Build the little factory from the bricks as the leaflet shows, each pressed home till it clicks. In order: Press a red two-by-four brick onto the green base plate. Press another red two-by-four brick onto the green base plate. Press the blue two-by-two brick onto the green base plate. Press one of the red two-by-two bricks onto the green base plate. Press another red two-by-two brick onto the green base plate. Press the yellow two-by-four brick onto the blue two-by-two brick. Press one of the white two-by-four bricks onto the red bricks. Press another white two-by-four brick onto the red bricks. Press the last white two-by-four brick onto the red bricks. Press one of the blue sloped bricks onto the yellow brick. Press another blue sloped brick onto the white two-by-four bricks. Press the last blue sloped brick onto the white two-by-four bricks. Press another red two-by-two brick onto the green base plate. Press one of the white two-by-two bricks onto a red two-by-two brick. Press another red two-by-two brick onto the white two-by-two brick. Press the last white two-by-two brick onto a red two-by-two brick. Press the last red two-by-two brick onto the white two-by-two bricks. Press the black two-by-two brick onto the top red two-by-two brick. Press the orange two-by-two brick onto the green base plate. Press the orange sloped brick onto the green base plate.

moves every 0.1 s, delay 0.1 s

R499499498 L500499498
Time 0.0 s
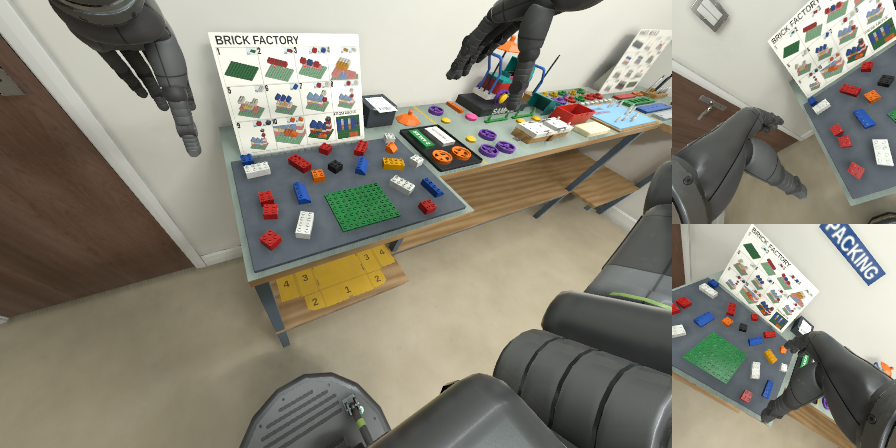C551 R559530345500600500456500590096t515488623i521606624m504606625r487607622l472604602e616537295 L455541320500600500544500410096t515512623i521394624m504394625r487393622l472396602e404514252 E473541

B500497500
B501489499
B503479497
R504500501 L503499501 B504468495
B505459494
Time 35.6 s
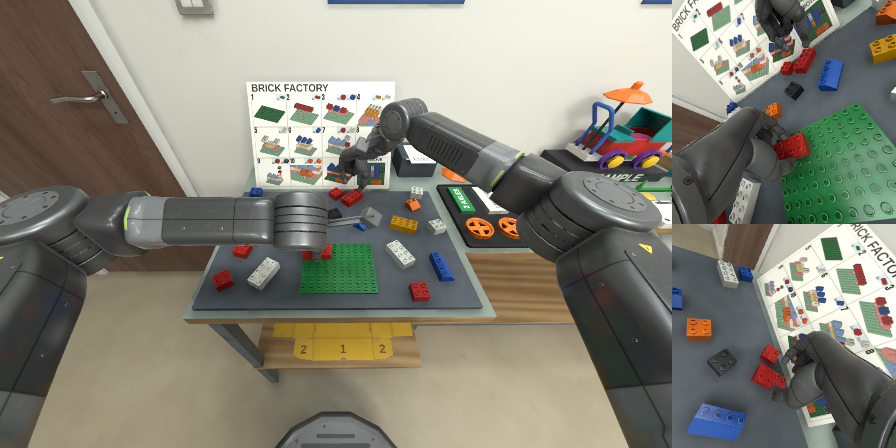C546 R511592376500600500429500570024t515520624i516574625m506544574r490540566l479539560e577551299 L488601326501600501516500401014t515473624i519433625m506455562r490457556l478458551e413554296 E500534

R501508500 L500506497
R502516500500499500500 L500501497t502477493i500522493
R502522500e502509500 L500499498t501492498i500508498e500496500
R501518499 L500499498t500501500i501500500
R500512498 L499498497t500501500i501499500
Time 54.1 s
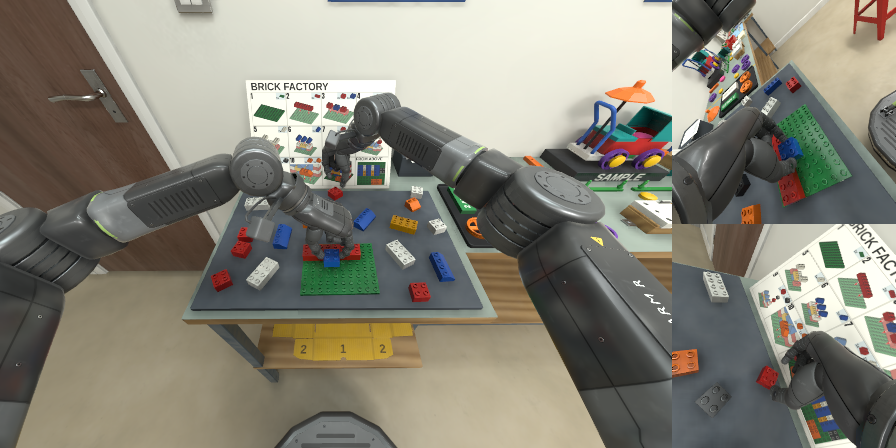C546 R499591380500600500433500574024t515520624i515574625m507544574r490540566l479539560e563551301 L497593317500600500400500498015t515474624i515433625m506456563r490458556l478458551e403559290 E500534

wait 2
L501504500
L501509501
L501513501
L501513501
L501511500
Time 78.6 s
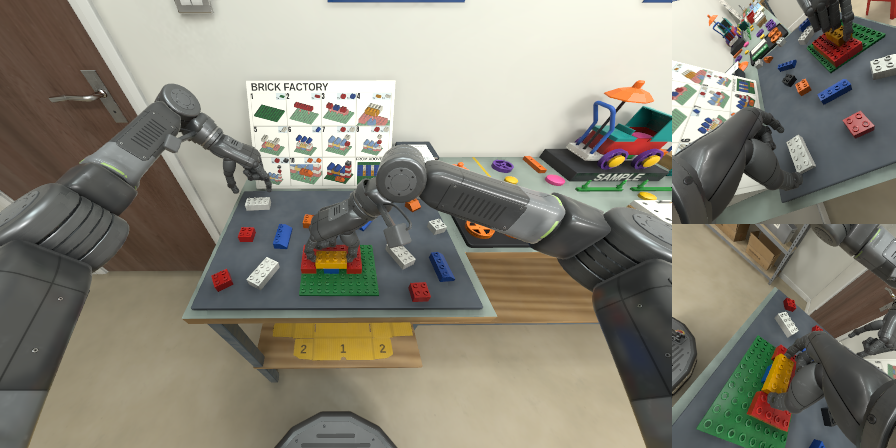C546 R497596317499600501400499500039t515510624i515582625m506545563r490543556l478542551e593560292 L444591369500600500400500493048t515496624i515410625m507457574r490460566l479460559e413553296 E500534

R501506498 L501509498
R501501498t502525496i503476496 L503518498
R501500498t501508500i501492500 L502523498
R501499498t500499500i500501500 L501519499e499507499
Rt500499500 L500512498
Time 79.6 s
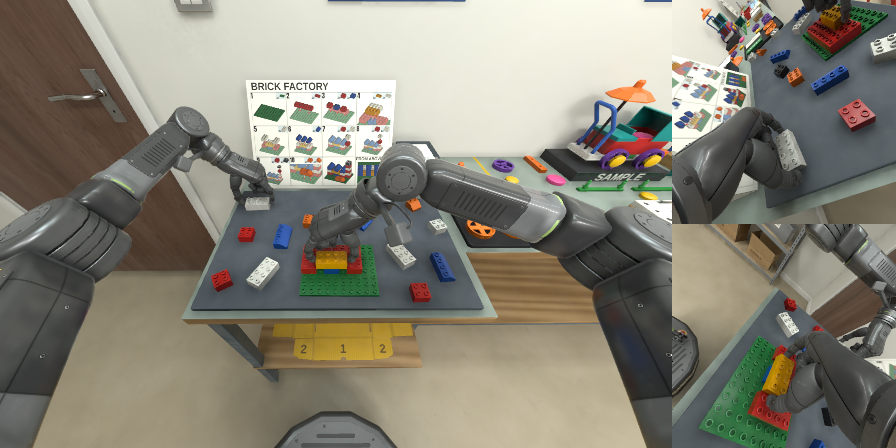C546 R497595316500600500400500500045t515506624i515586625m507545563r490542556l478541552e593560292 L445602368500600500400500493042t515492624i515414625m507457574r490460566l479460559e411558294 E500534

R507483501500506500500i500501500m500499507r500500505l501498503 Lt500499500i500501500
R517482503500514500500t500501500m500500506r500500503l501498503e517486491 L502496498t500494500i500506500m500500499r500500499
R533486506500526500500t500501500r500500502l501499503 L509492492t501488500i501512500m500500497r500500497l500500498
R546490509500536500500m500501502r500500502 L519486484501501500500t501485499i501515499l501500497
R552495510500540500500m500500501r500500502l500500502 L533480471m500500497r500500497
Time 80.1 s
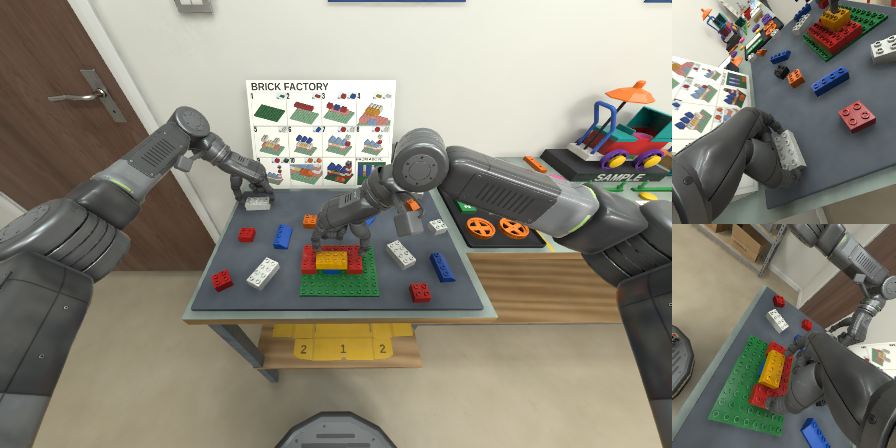C546 R503589317500600500401500517048t515504624i515590625m506543573r490540563l479539557e599555289 L446601367500600500400500493039t515491624i515416625m507457573r490460565l479460559e411558294 E500534

R551498510500540500500r500500502 L545475461500502500500t501485499i501515499m500500497r500500497l501499498
R550499510500540500500r500500502l500500502 L553472455500502500500m500500497r500500497l500500498
R550499510500541500500 L557470453499503500500m500500497r500500497l500500498e493491496
R542500509500534500500 L558474451e498491499
R529502506500524500500 L558482451499502499500m500500497r500499497l500499498e504492503
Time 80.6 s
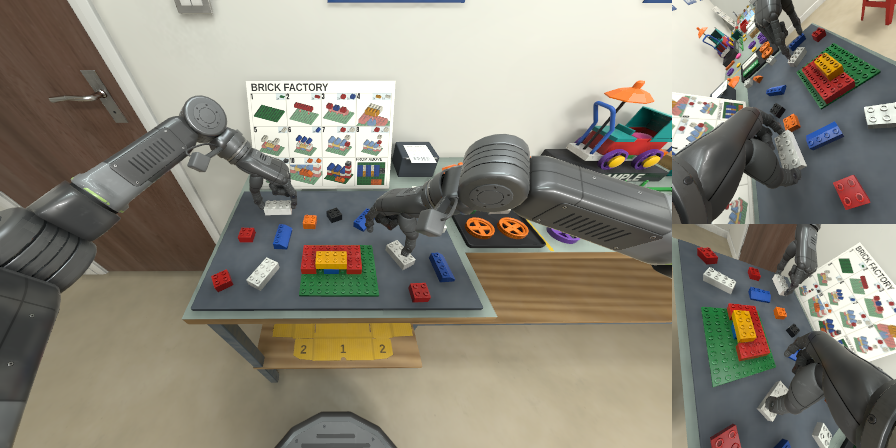C546 R528588323500600500434499575048t515504624i515590625m506543574r490540566l479539560e616552274 L467589350499600501400499496038t515490625i515417626m507457568r490460561l479460555e402557289 E500534

R514505503499513499500 L557492451500502499500
R505508500 L555498453500502499500
R500508499 L545504462500502500500m500499498r499499498l500499498
R499506499 L531508473
L516508486
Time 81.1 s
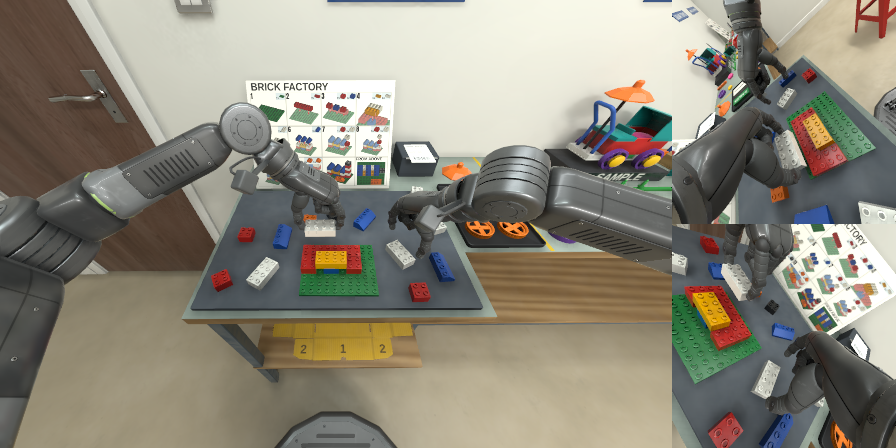C546 R536590325500600499453500588048t515504624i515590625m506543574r490541566l479539560e619553271 L493585328499600500400499499039t515490625i515417626m507456565r490459558l478459552e405555292 E500534

L505506493m500499499r500498499
L500502499
L499501500500500499500
L499499500
L499499499
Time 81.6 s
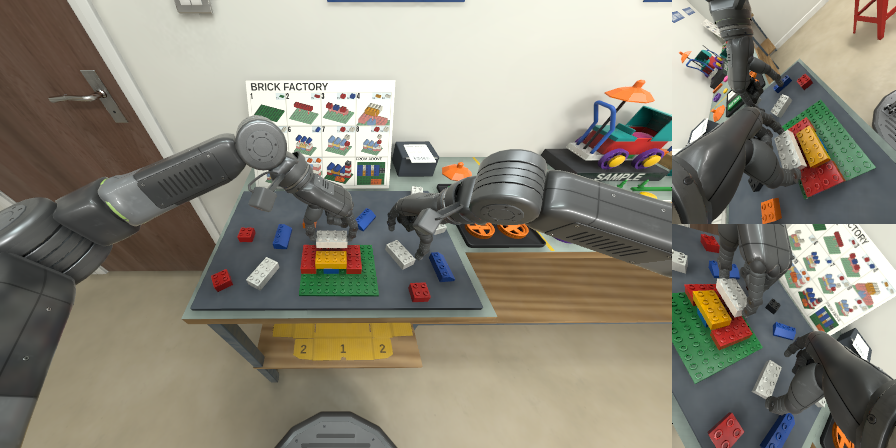C546 R536591325500600500453500588048t515504624i515590625m506543574r490541566l479539560e619553271 L497588325500600500400500499039t515490625i515417626m507455563r490457556l478458551e407557292 E500534

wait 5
R499499499 L499499499
hold
hold
R499499499 L499504499500501500500
L499509499
L499513499
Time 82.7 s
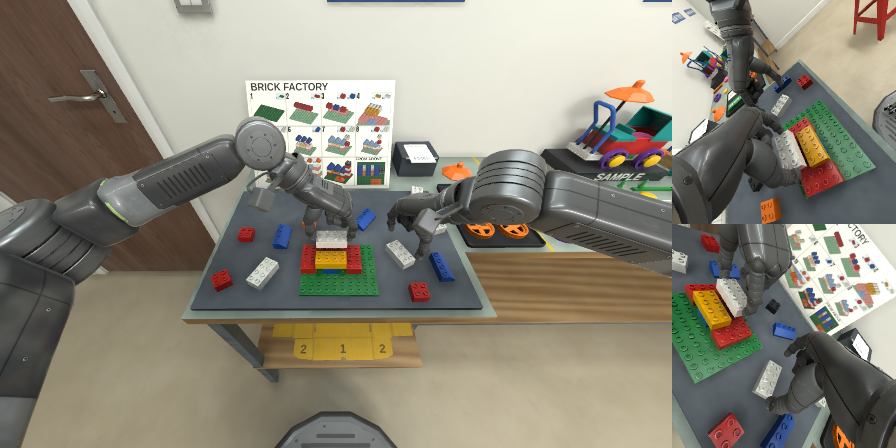C546 R536591325500600500453500588048t515504624i515590625m506543574r490541566l479539560e619553271 L497589325500600500400500500039t515490625i515417626m507455563r490457556l478458551e406557292 E500534

L499513498e498504499
Re500497500 L499511498
L499508498
hold
hold
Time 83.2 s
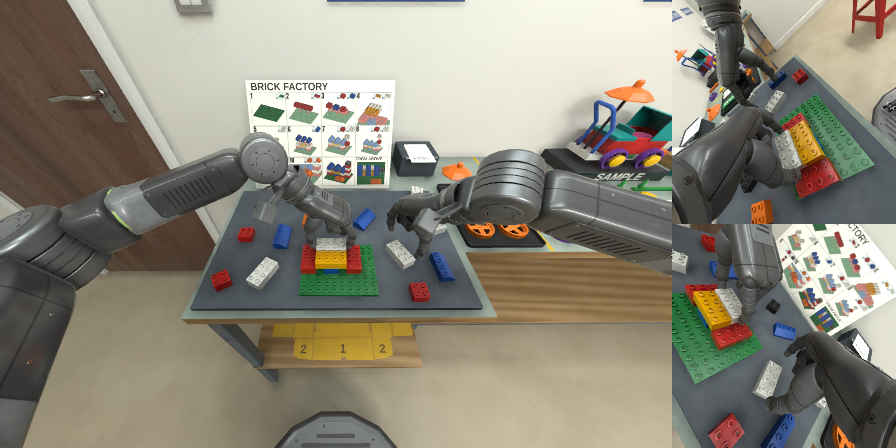C546 R535591325500600500453500588048t515504624i515590625m506543574r490541566l479539560e619552271 L497594324500600500400500500039t515490625i515417626m507455563r490457556l478458551e406559292 E500534

hold
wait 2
L499505499t501476497i502523497
L499509499t502468494i503531494
L499513498t502467493i503532493
L499517498t502467493i503532493
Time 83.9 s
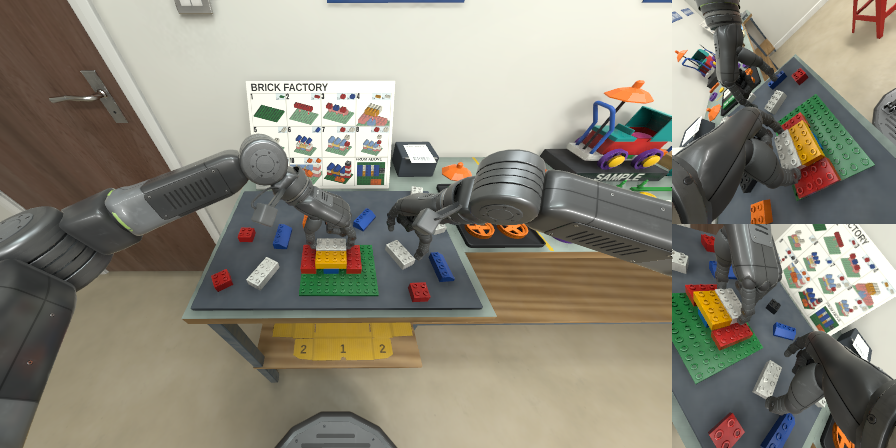C546 R536591325500600500453500588048t515504624i515590625m506543574r490541566l479539560e619552272 L497595325500600501400500500039t515490624i515417626m507455563r490457556l478458551e405560292 E500534

L499517499i503532493
hold
hold
L498506499
L498500499t502474496i502524496
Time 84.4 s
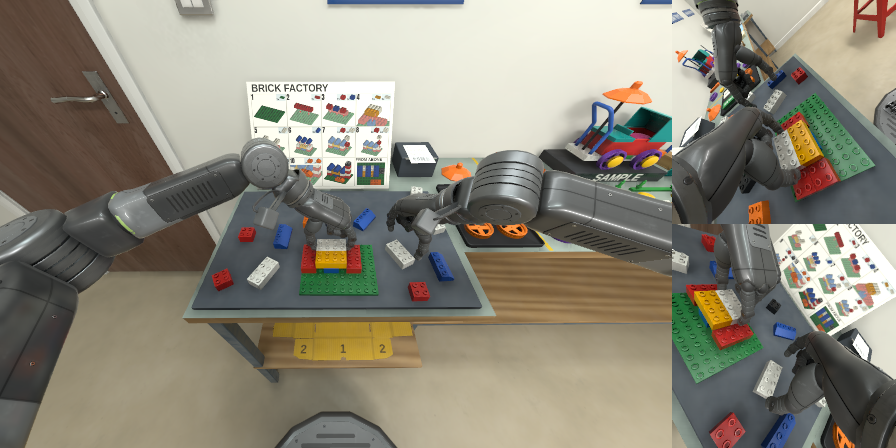C546 R536592326500600500453500588048t515504624i515590625m506543574r490541566l479539560e619553272 L497596325501600501400501500039t515490624i515418625m507455563r490457556l478458551e405561292 E500534

L499499500t501491500i501509500
Lt500501500i501500500
R499498498501500500500 Lt499501500i500499500
Lt499502500i499499500
Lt499502500i499499500
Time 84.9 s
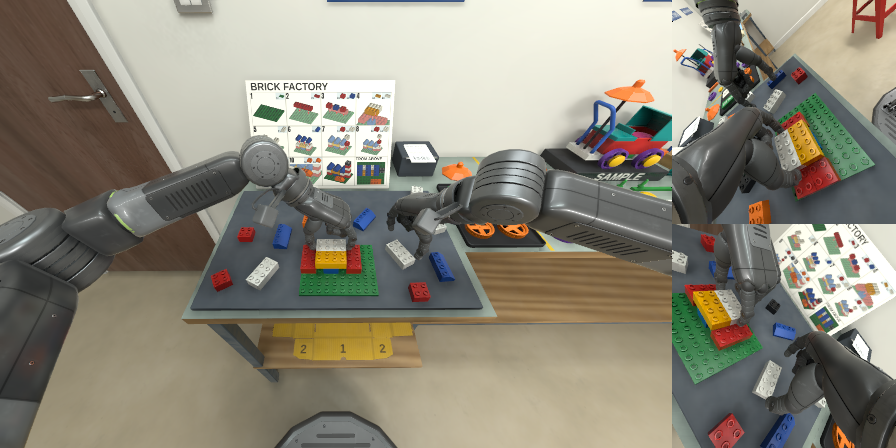C546 R535591325500600500453500588048t515504624i515590625m506543574r490541566l479539560e619552271 L497596324500600500400500500042t515492624i515416625m507455563r490457556l478458551e406560292 E500534

Lt500505500i500495500m500501502r500501501l500501501
Li500494500m500501505r500500503
Lt500503500m500502507r500501505l501502505
Li500499500m500501507r500503505l501501504
Lt500499500m500500506r500502505
L499498499r500500503l501501503
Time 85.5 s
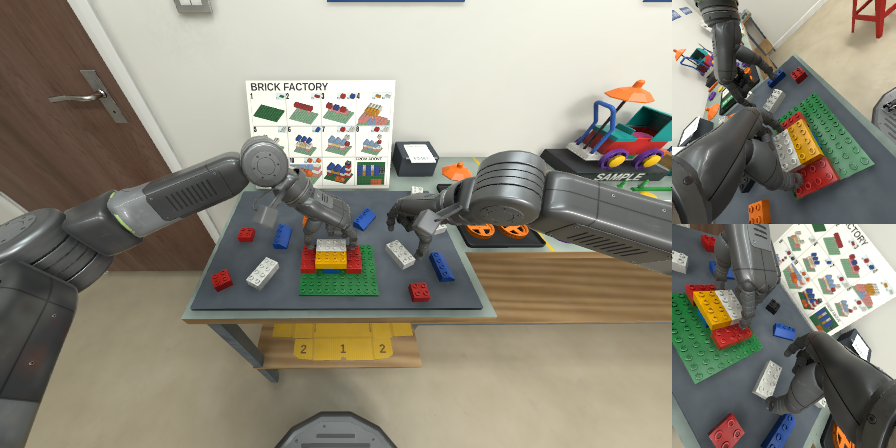C546 R535591325500600500453500588048t515504624i515590625m506543574r490541566l479539560e619552271 L497596324500600500400500500049t515497624i515410625m507457570r490458561l479460555e405560292 E500534

L499495499m500500502r500499503
L500487499m500500501r500500502l500501503
L500480499
L500483499r500501501
hold
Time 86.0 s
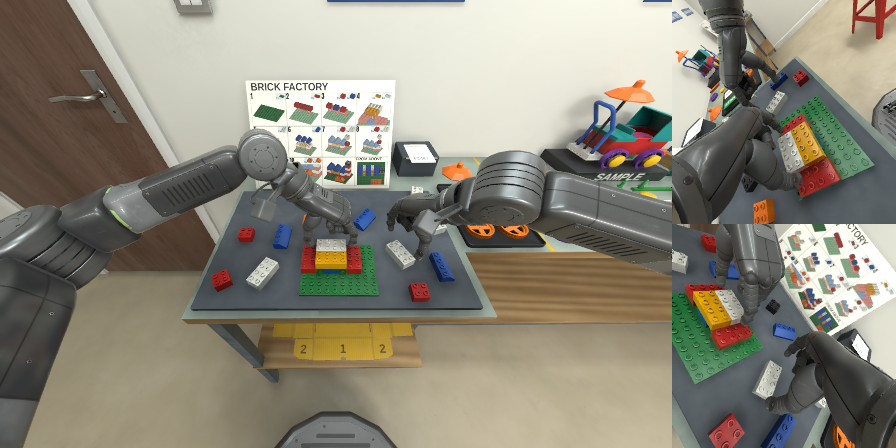C546 R535591325500600500453500588048t515504624i515590625m506543574r490541566l479539560e619552271 L497592324500600500400500500048t515496624i515410625m507457574r490459565l479461559e406559292 E500534

Lr500500501
hold
hold
L499499499t500493500i500506500
L498499500t500488500i500512500
Lt500487500i500512500
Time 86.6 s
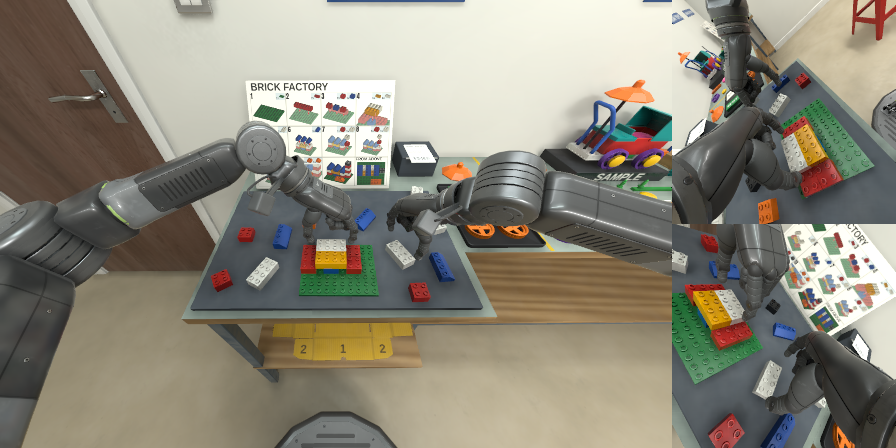C546 R535591325500600500453500588048t515504624i515590625m506543574r490541566l479539560e619552271 L497590324500600500400500500043t515493624i515413625m507457574r490460566l479461559e406558292 E500534

Lt500489500i500512500
Lt500491500i500512500
Lt500492500i500512500
Lt500492500i500505500
Lt500492500i500506500
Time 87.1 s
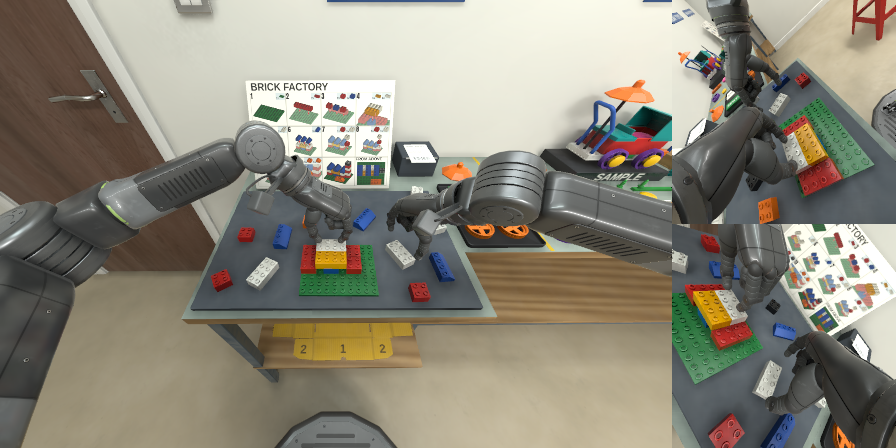C546 R535591325500600500453500588048t515504624i515590625m506543574r490541566l479539560e619552271 L497590325500600500400500500017t515477624i515433626m507457574r490460566l479461559e406558292 E500534

Lt501495499i501508498r500500499l500499500
Lt500501500i500502500r499500500
Lt501500500i500501500r499500500
L500500499t501489497i501509497m500500499r500500499l501500499
L500503499t500499500i500499500m500500501r501500500l501500501
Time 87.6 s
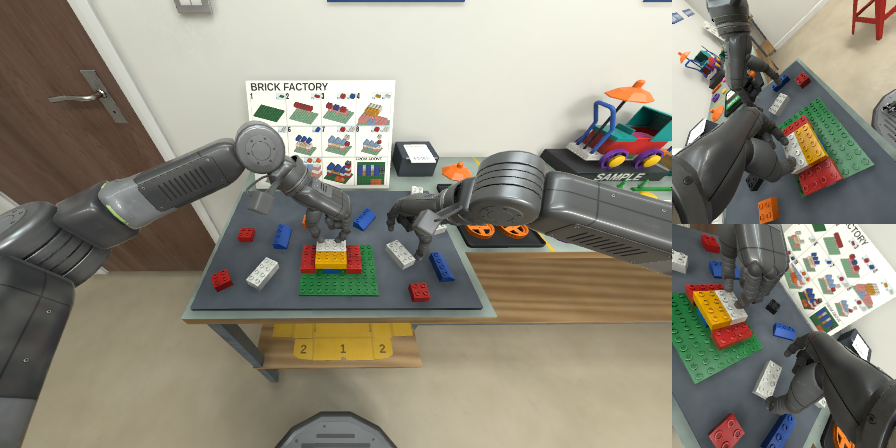C546 R535591325500600500453500588048t515504624i515590625m506543574r490541566l479539560e619552271 L497590325500600500400500500010t515472624i515437625m507457574r489460566l478461559e406558292 E500534

L500507499t500498500i500502500l501500500
L499509498t500494499i501506499m500500498r500500498l500500499
L499510498t500501501i500499501m499500500r500500501l500501500
L498511498i499495501l500500501
L497515499t499505502i499493502
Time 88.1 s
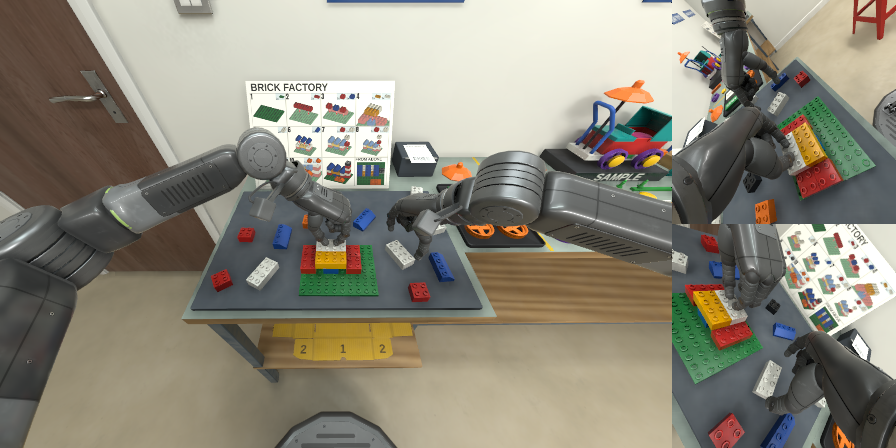C546 R535591325500600500453500588048t515504624i515590625m506543574r490541566l479539560e619552271 L497592325501600501400501500001t516465623i516442624m506457573r490460565l479461559e406559292 E500534

L497518499t499506502i499492502e499505499
L498520499t499508502i499491502
L498521498t499509502
Lt499510502i498490502
Lt499511503i498489502
Lt499512503i498488502
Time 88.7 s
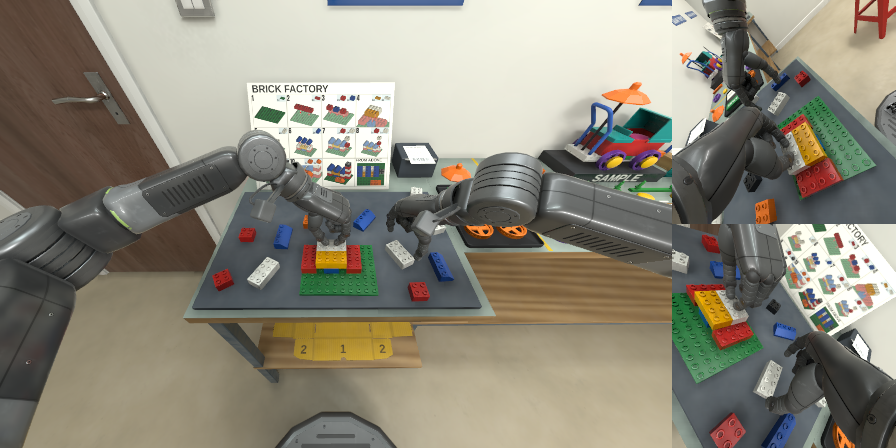C546 R535592326500600500453500588048t515504624i515590625m506543574r490541566l479539560e619553273 L497593326501600501400501500001t515465623i516441624m506456574r490460566l479461560e405559293 E500534

Lt499513504i498487503
R500503501 L498515498t499518504i498483503
R500513501 L498505498t499519504i498482503
R500521501 L498500499t499521503i498482502
R499522500 L498500499t499520502i498485502
R499516499 Lt499519501i498485501
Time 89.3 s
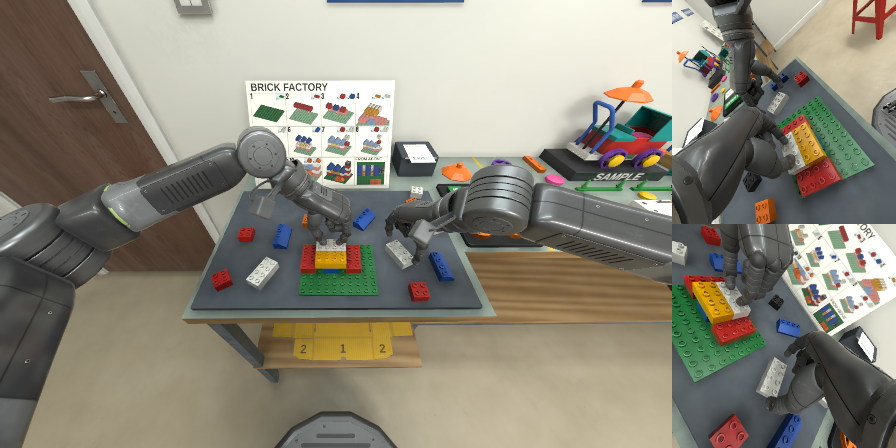C546 R535597325500600500453500588048t515504624i515590625m506543574r490541566l479539560e619555271 L497592325500600500400500500008t515469625i515435625m506456574r490460566l479461560e406558292 E500534

R499510497 Lt499520501
R499505498t500506500i500494500
R499503499i500490500 L498500499t500520501
Ri500495500 L498497499
Rt500505500 L498492499
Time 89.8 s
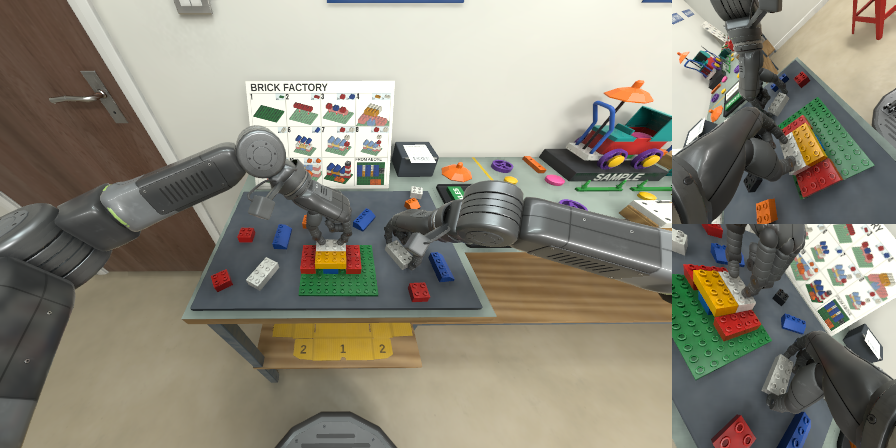C546 R535602325500600500453500588041t515508624i515584625m506543574r490541566l479539560e619557271 L497591325500600500400500500014t514473624i515431626m506456574r490460566l479461560e405558292 E500534

Ri500495500l500500499 L495488498499497500500t500503500i500499500
R500498499t501510500i501489500m500500497r500500497l501501498 L489483496498491500500t501478497i502520497m500500498r500500498l500500498
R496495499500503500500t501514499i501484499l501500497 L477485492495480499500t500492499i501507499m501500500r499500500l500500499
R489490497500506500500t501515499m500500497r500500497l501501497 L462488488492468498500t500493499i500507499m500500501e458490473
R475483495500512500500t501516499i501485499m500500497r500500497 L451494485491460497500t500509500i500490500r500500501l500500501
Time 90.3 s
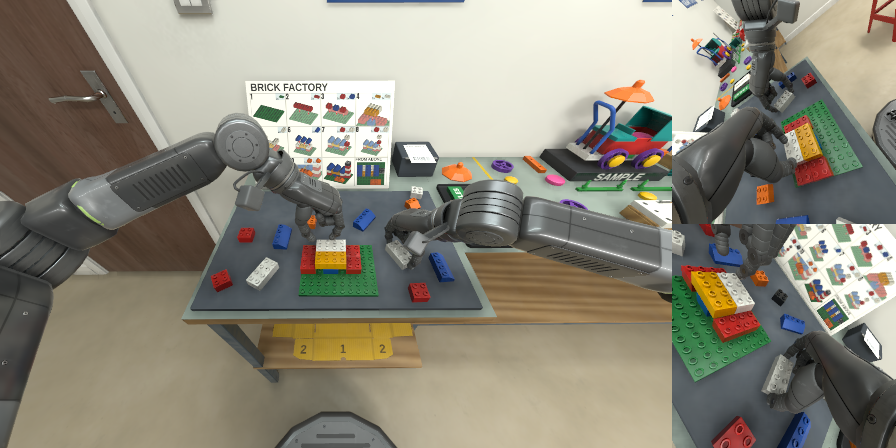C546 R534601325500600500455500589039t515509624i515583625m507543571r490541563l479539557e619557271 L491586323501600496401500483016t515475624i515432625m506457573r490460566l479461559e401556289 E500534

R461476493500519500500m500500497r500500497l501500498e463485538 L447499484491457496500t500513500i500486500
R452472492500525500500m500500497r500500497l500500498 L448504484491456494500t500517500i500481500
R450471491500527499500 L448508484491456493500t500514500i500486500
R457477492500524499500m500500497r500500497l500500498 L456511485493462493500i500492500
R469487493500517500500 L469512488496473495500
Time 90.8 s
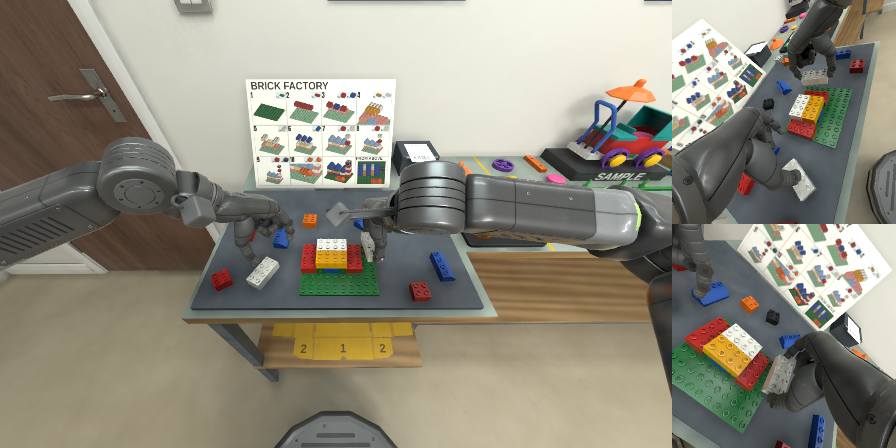C546 R516589322500600500488500599039t515509624i515582626m507543567r490540560l479540554e601550288 L467587315517598487437500422044t515494624i515412625m506457575r490460566l478461560e378553267 E500534

R483497496500510500500m500500497r500501498l500501498 L483511493498484497500
R494502499 L494508497
R500503500 L500505499
R501502499m500501499r499501499l500501499
L501500499
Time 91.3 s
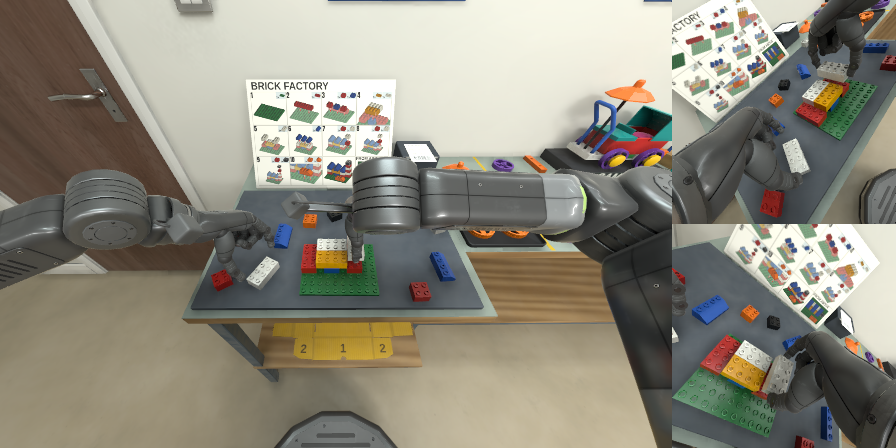C546 R509588321500600500501500600039t515509624i515582626m507544564r490541557l479541552e588547295 L461591313523597488454500411048t515496624i515410625m506457575r490460566l478461560e371555256 E500534

hold
Rm500501499r500501499
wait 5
R502500499 L502499499
hold
L502499499
hold
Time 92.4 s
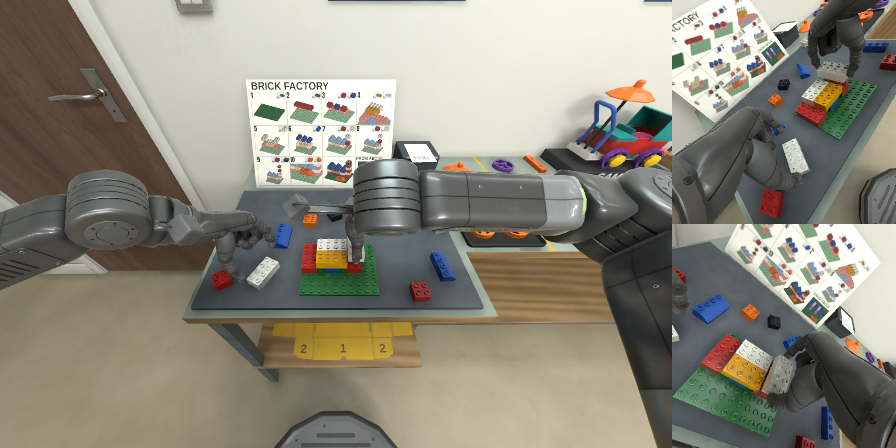C546 R509588320500600500500500600040t515509624i515582626m507545563r490543556l478541551e588547295 L461591313523597488454500411048t515496624i515410625m506457575r490460566l478461560e371555257 E500534

hold
R501503500
R502508501500499500500
R501512501
R500512500
R499511499e500503500
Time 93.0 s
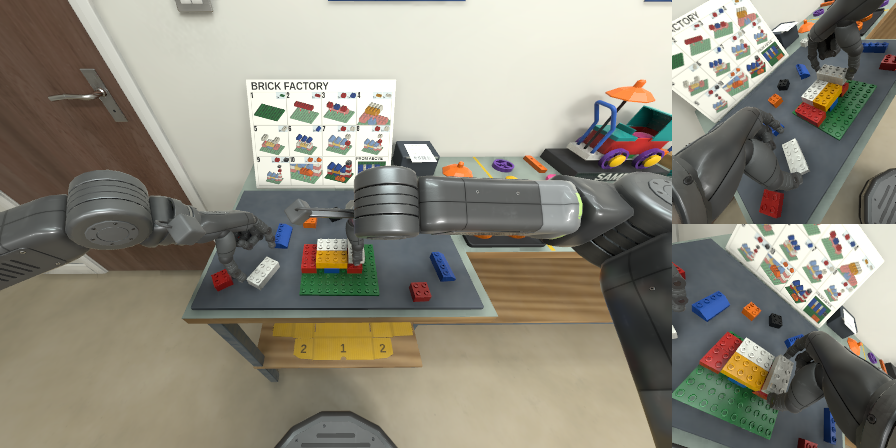C546 R509591321501600500499500600040t515509624i515582626m507545563r490543556l478541551e589549295 L461591313523597488454500411048t515496624i515410625m506457575r490460566l478461560e371555257 E500534

R500508499
hold
hold
R501502499
hold
hold
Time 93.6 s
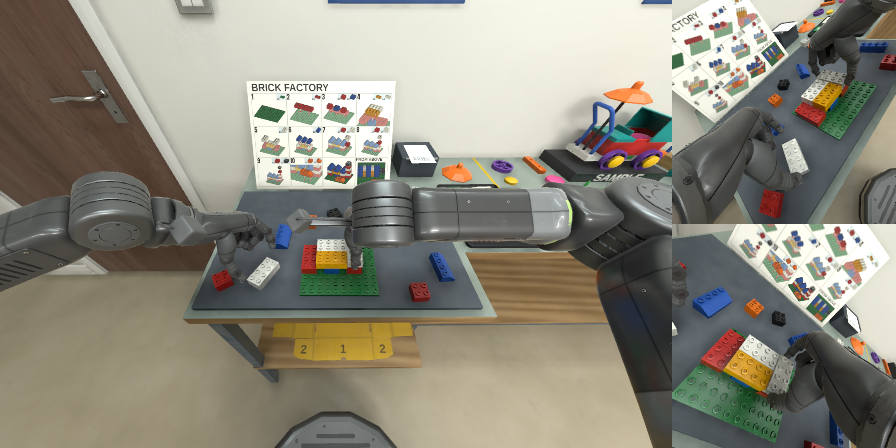C546 R509594322500600500499500600040t515509624i514582626m507545563r490543556l478541551e589550295 L461592313523597488454500411048t515496624i515410625m506457575r490460566l478461560e371556257 E500534

R501501498t501524497i503477496m500500501
R501500497t502531495i504470494
hold
R500499497
R500500498t501530495i502471494m500500499
Rt501529495i502472494
R501502499t501528496i502473495
R501504500t502530495i503470494
R501508499t502533494i503468493
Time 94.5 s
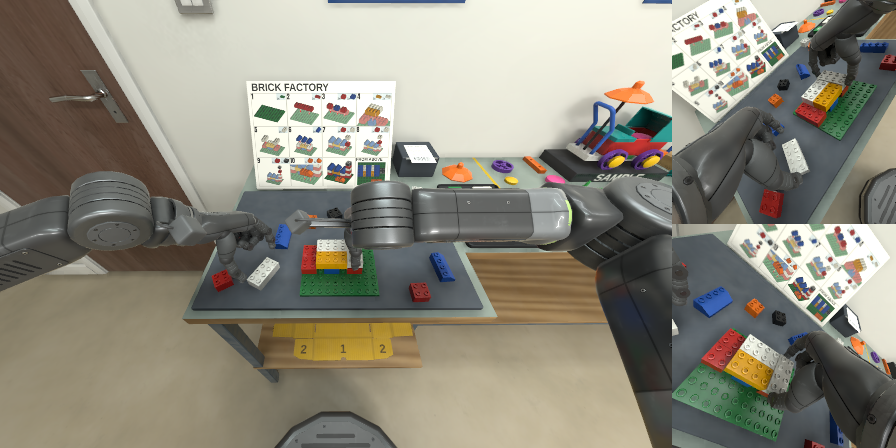C546 R509595321500600500500500600039t514510624i515582625m507545563r490543556l478541551e588550295 L461592313523597488454500411048t515496624i515410625m506457575r490460566l478461560e371556257 E500534

R502511499500500500500t503533493
R502516499t503534493i504468493
R502519499
R502517499
hold
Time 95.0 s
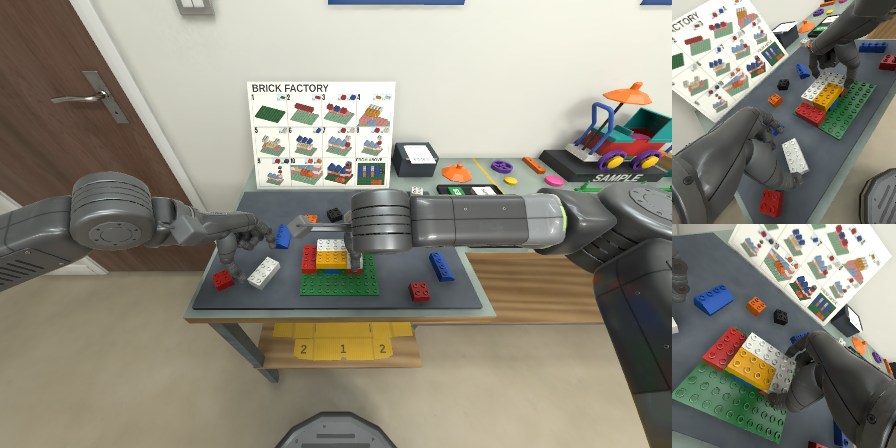C546 R509597322500600501499499600039t514510624i515582625m507545562r490543556l478541551e589553296 L461592313523597488454500411048t515496624i515410625m506457575r490460566l478461560e371556258 E500534

hold
hold
hold
R502502499
R502499499t502525496i502475496
R502499499t500509500i500491500
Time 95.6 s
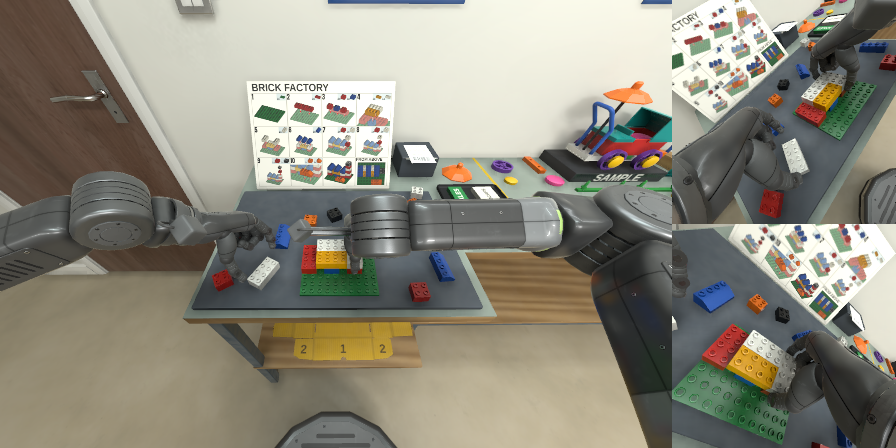C546 R509599321500600501499499600039t514510624i516582625m507545562r490543556l478541551e589553295 L461592313523597488454500411048t515496624i515410625m506457575r490460566l478461560e371556257 E500534

Rt500499500i500501500
Rt500499500i500501500
Rt500499500i500501500
R501499499t500498500i500501500
Rt500495500i500505500m500499502r500499501l500499501
Rt500495500i500507500m500499505r500497503l500499504
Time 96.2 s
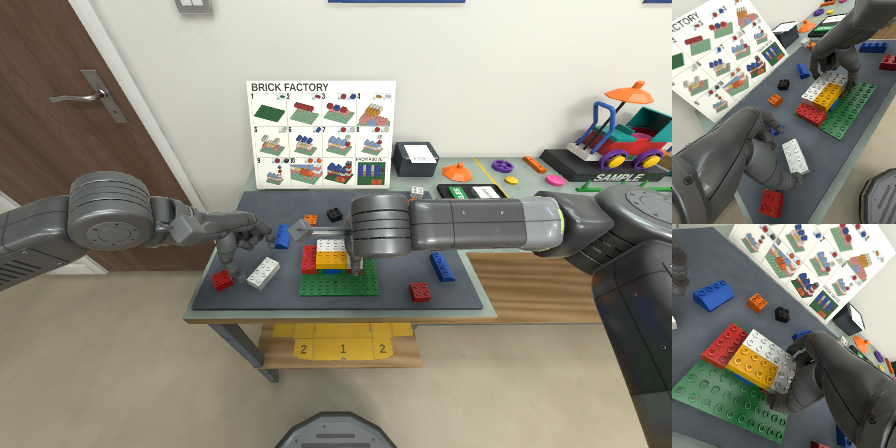C546 R509599321501600500499500600044t515507624i515585625m507545562r490543556l478541551e589553295 L461591313523597488454500411048t515496624i515410625m506457575r490460566l478461560e371556257 E500534

Rt500497500i500505500m500499506r500498506l500499503
Ri500501500m500500506l501499506
Rm500500506r500500503l501499504
R501498499m500500505r500500502l501499504
R501495499t501501500r500500502l500500502
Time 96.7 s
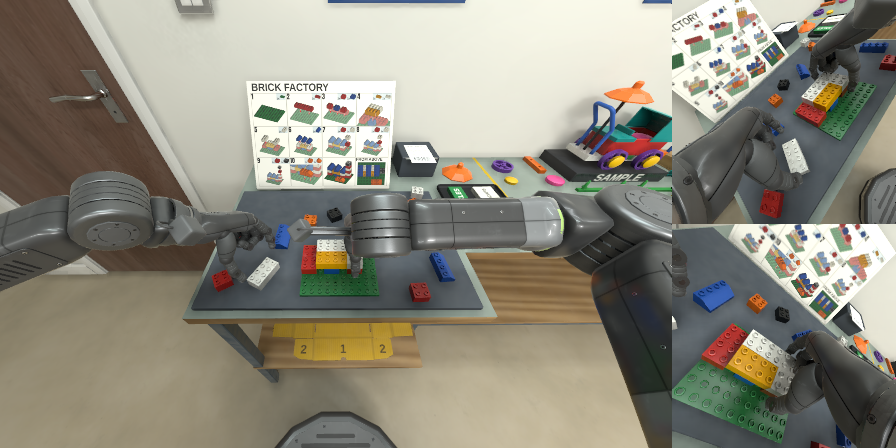C546 R509598321500600500499500600049t515503624i515590626m507544571r490540562l479539558e589553295 L461591313523597488454500411048t515496624i515410625m506457575r490460566l478461560e371556257 E500534

R501482499m500500502r500500502
R501471499r500500502l500500501
R501475499r500500502
hold
hold
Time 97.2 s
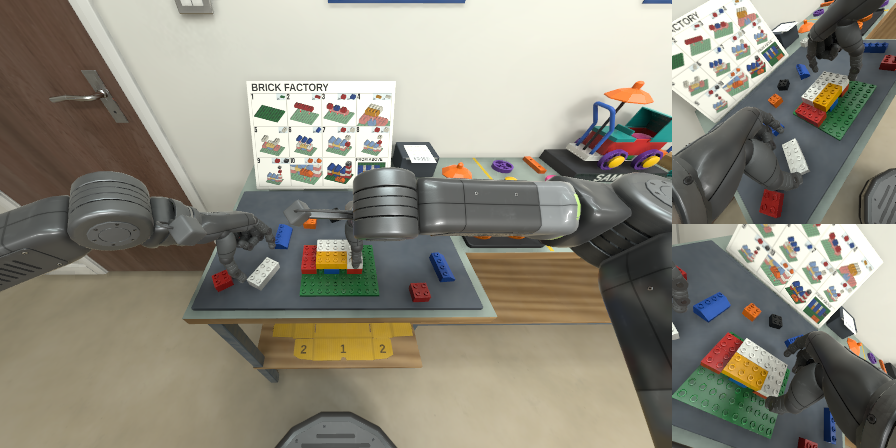C546 R509590321500600500500500600048t515504624i515590626m506544574r490540565l478539560e588549295 L461591313523597488454500411048t515496624i515410625m506457575r490460566l478461560e371556257 E500534

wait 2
R501499499t500503500i500498500
Rt500509500i500492500
Rt500512500i500488500
Rt500511500i500489500
Rt500510500i500488500
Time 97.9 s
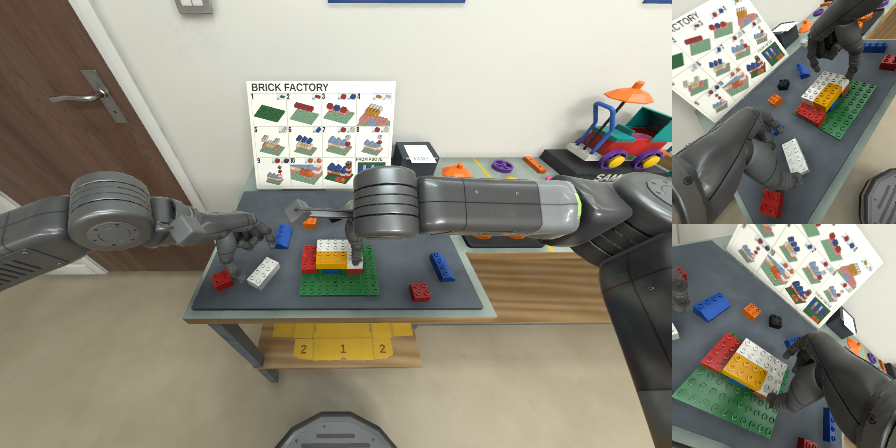C546 R509590321500600500499500600037t515511624i515583626m506544574r490540566l478539560e588549295 L461592313523597488454500411048t515496624i515410625m506457575r490460566l478461560e371556257 E500534

Rt500509500i500488500
Rt500508500i500488500
Rt500509500i500494500
Rt500502500
Rt500507498i501490497m500500499r500500499l500500499
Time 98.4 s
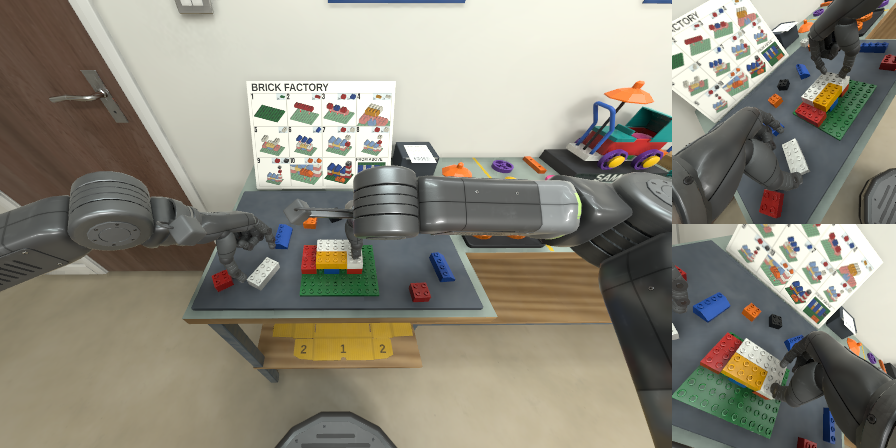C546 R509590321500600500499500600015t515525624i515566626m507544574r490540566l478539560e588549295 L461592313523597488454500411048t515496624i515410625m506457575r490460566l478461560e371556257 E500534

Rt500501500i500497500m499500500r500500501l501500500
Rt500503499i500497499r500500501
R501503499t500511497i501491497m500500498r500501498l500500498
R501507499t500502500i500502500m500500501r500501500l499500500
R501510498t500504499i500496499m500500499r500500499l500500499
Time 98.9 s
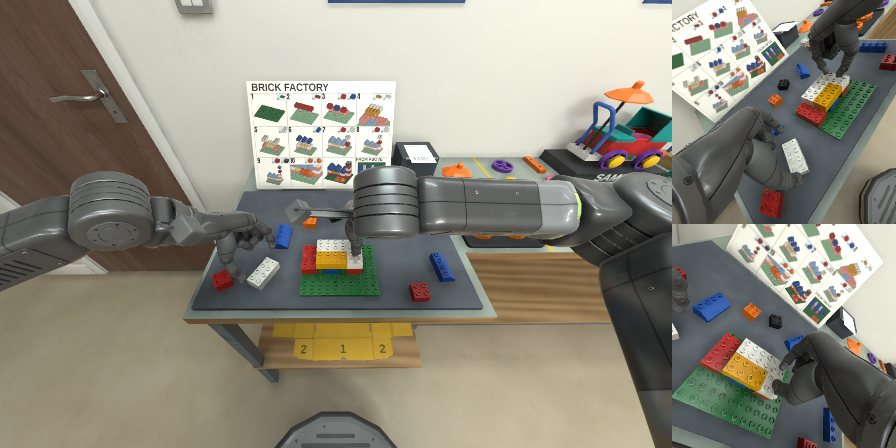C546 R509590321500600500499500600005t515531623i516559624m506544574r490540566l479539559e589549295 L461592313523597488454500411048t515496624i515410625m506457575r490460566l478461560e371556257 E500534

R501510499t500495502i499507502m500500501r500500501l500500501e501503500
R501514498t500501500i499503501l501500500
R501517497t501508498i501497500m500500497r500500498l500500498
R501520497t501512497i501495500r500500497l501500497
R501523496t500506499i499501502
